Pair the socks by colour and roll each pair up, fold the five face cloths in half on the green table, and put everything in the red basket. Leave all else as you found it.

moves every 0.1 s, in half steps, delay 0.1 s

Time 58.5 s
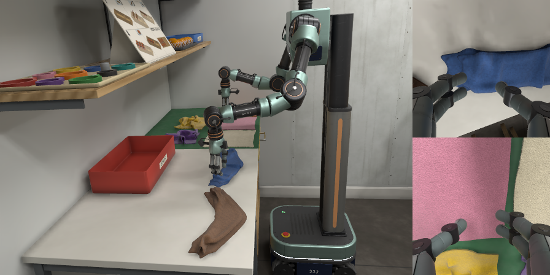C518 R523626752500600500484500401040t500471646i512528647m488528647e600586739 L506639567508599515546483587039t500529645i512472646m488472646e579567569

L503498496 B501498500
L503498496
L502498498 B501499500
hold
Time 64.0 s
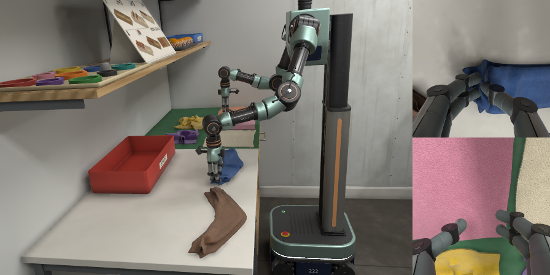C518 R523626753500600500484500401040t500471646i512528647m488528647e599586741 L502648565504600507544492589000t500508647i512493648m488493648e576570575

Lt500492497i500506497m500506497
L506502503t500486495i500508496m500508496
Lt500481492i500510494m500511494
L504502501t500483492
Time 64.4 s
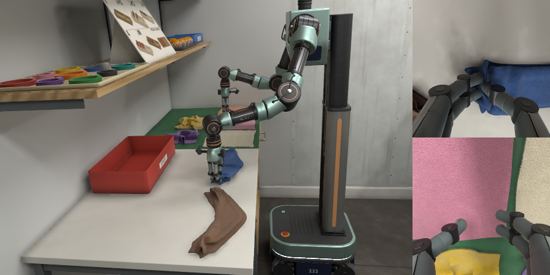C518 R523626753500600500484500401040t500471646i512528647m488528647e599586741 L502648565504600508544492589000t500509646i512495647m488495647e576570575

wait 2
L504498501498500502500
L504494501495500503500
L504488501489500504500
L504478503484500507500
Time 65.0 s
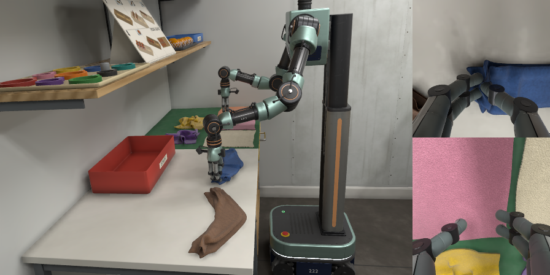C518 R523626753500600500484500401040t500471646i512528647m488528647e599586741 L502648565503600506544493589000t500508646i512494647m488495647e577570575

L505474507480498509500
L506472509478498510500
L506476511477500512500
L506478511477500512500
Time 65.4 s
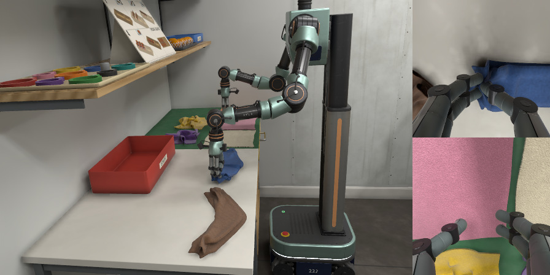C518 R523626753500600500484500401040t500471646i512528647m488528647e599586741 L503643566497600493544508590000t500507646i512494647m488495647e583572574

L508482512476500512500
L508484514476500512500
L509488516476500512500
L511490518476500512500
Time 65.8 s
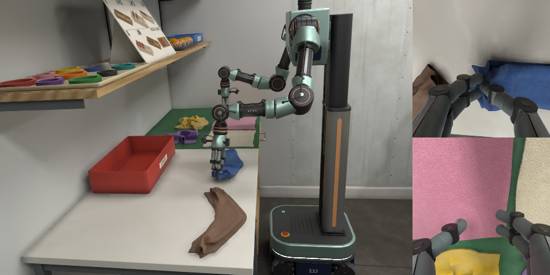C518 R523626753500600500484500401040t500471646i512528647m488528647e599586741 L504640568488596476542527586000t500507646i512494647m488495647e590575575

L511496518476500512500
L511500518476500512500
L511504520476500512500
L512506523476500512500
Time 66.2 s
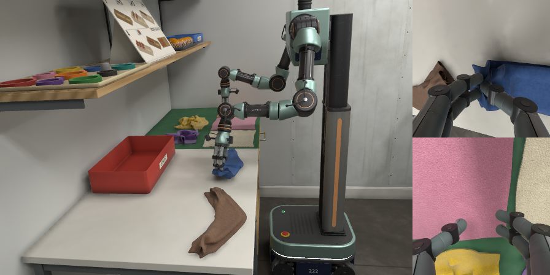C518 R523626753500600500484500401040t500471646i512528647m488528647e599586741 L505639570481590461540543581000t500507646i512494647m488494647e596580582

L512508523476500512500
L511508520476500512500
L513514521478500510500
L513518521482500509500
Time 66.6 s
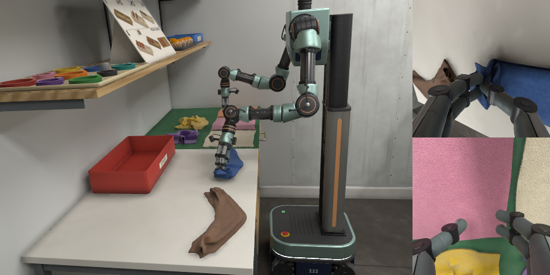C518 R523626753500600500484500401040t500471646i512528647m488528647e599586741 L507640574474580446535560572000t500507646i512494647m488494647e601586594

L509518516487500506500
L508514512491500505500
L505510507493500505500
L503506505
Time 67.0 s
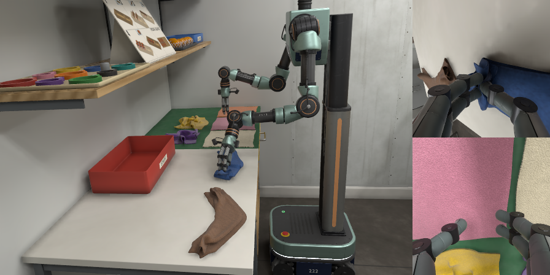C518 R523626753500600500484500401040t500471646i512528647m488528647e599586741 L509644578469571437531570564000t500507646i512494647m488494647e604589603

hold
hold
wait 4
L505500505
L506500509
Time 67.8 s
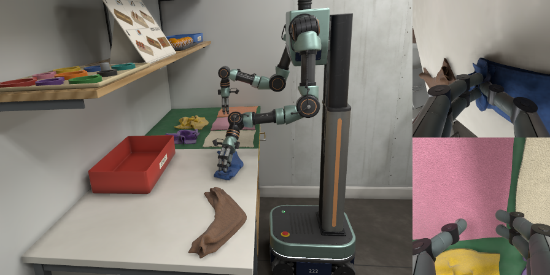C518 R523626753500600500484500401040t500471646i512528647m488528647e599586741 L509645579468570436530572563000t500507646i512494647m488494647e605589605

L508500512
L506498509
L505498507
hold
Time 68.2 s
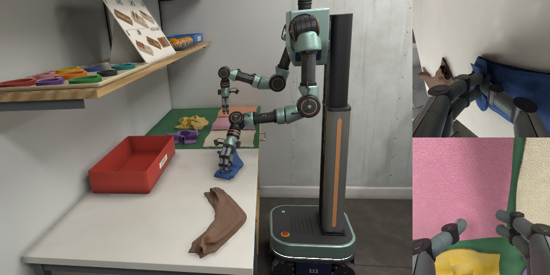C518 R523626753500600500484500401040t500471646i512528647m488528647e599586741 L510645581468570436530572563000t500507646i512494647m488494647e606589606

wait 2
L500496498t500488494i500509496m500509495
L500494498t500501498i500497499m500497498
Lt500515499i500484499m500484499
Lt500520500i500480500m500481500
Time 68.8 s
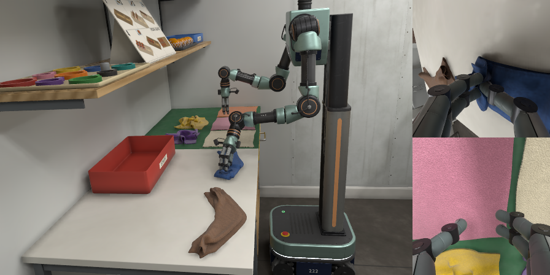C518 R523626753500600500484500401040t500471646i512528647m488528647e599586741 L510645581468570436530572563000t500507645i512494647m488493647e606589606

Lt500519500i500482500m500482500
Lt500510500i500490500m500491500
Lt500506501i500497500
Li500499500
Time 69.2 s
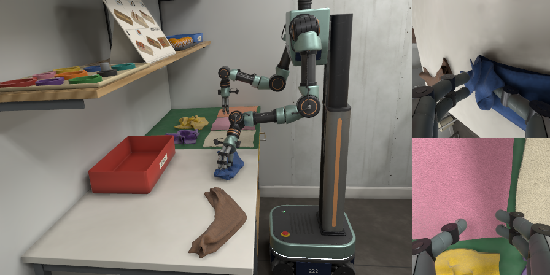C518 R523626753500600500484500401040t500471646i512528647m488528647e599586741 L510644581468570436530572563032t500524644i512475646m488475646e606589606

Lt500505501
Lt500505501
Lt500506501
L504496503t500506502
L504490503502500498500t500507502
L505482505509500495500
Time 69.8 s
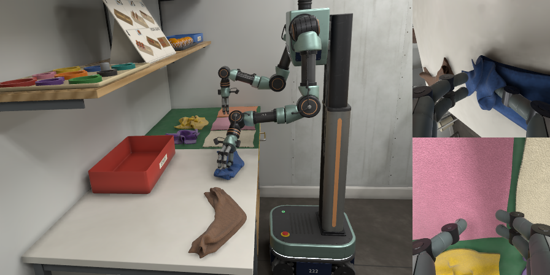C518 R523626753500600500484500401040t500471646i512528647m488528647e599586741 L510644581468570436530572563035t500527645i512474646m488474646e606589606

L505476507513500494500
L505474507518500491500t500501500
L505474507524500488500t500497499
L503476505529500487500t500496499
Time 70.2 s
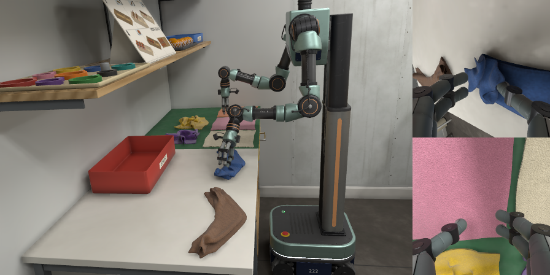C518 R523626753500600500484500401040t500471646i512528647m488528647e599586741 L511640582472576442533564569040t500531646i512474646m488474646e606588602

L502480502529500485500
L500484498527500485500
L501490496529500487500
L499492494529500487500
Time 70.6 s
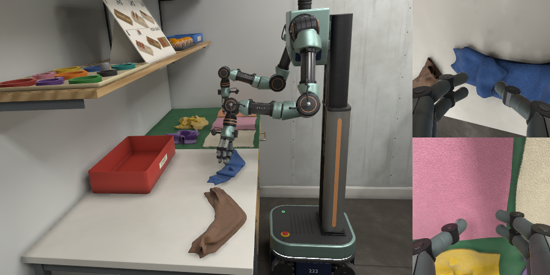C518 R523626753500600500484500401040t500471646i512528647m488528647e599586741 L511636583481590461540543581036t500528646i512474646m488474646e601585591

L497492491529500485500
L496494489529500485500
L494494487529500487500
L495494485529500487500
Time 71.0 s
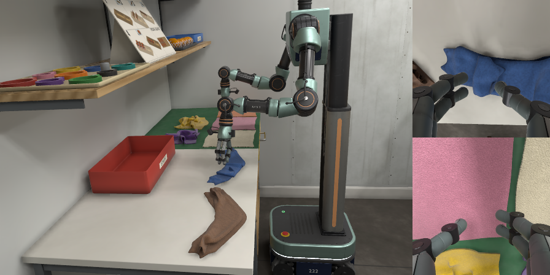C518 R523626753500600500484500401040t500471646i512528647m488528647e599586741 L510636582491598481543521588036t500528646i512474646m488474646e595578579

L495496485527500486500
L496496487522500490500
L497496491513500494500
L501496496507500497500
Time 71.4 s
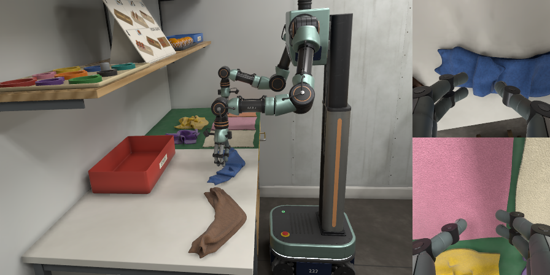C518 R523626753500600500484500401040t500471646i512528647m488528647e599586741 L509635579500600498544502590036t500528646i512474646m488474646e589572572

hold
hold
L502498502
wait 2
L502498502
hold
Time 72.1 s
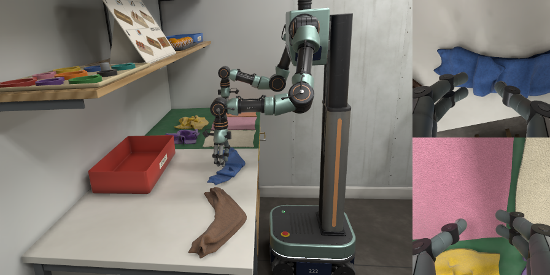C518 R523626753500600500484500401040t500471646i512528647m488528647e599586741 L509635579500600500544500590036t500528646i512474646m488474646e588571571

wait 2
L499500496500502500500t500495500i500505500m500505500
L496502489502504500500
L491506480504504499500t500495500
L486510473505506497500t500495500i500505500m500504500
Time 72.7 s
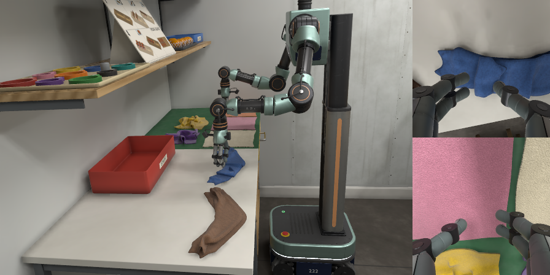C518 R523626753500600500484500401040t500471646i512528647m488528647e599586741 L508636578500600501545499589030t500524646i512477646m488477646e587571571

L485514473505508497500t500497499i500502500m500502500
L486516475504508499500t500498500i500502500m500502500
L488518476504508499500t500496499i500503499m500503499
L490520478504506499500t500501500i500500501m500499500
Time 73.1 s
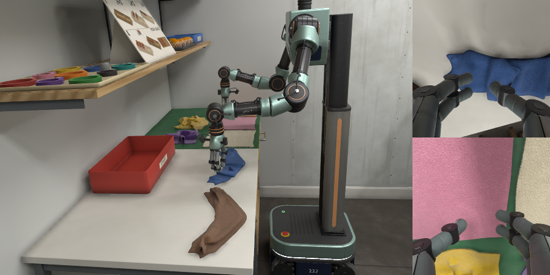C518 R523626753500600500484500401040t500471646i512528647m488528647e599586741 L505639572503600505550495587022t500520645i512480646m488481646e583570572

L491524482502504498500t500496499i500503499m500503499
L494526487502502498500t500501501i500500501m500500501
L497520493
L499514496
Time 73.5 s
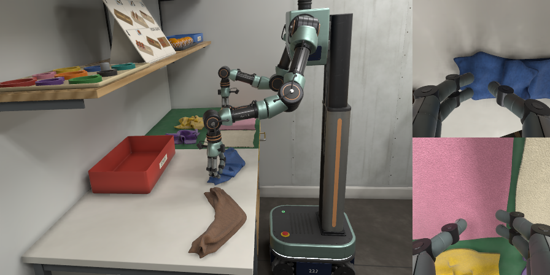C518 R523626753500600500484500401040t500471646i512528647m488528647e599586741 L503645568505600507552491585018t500518645i512482646m488482646e578570575

Lt500501500
hold
hold
hold
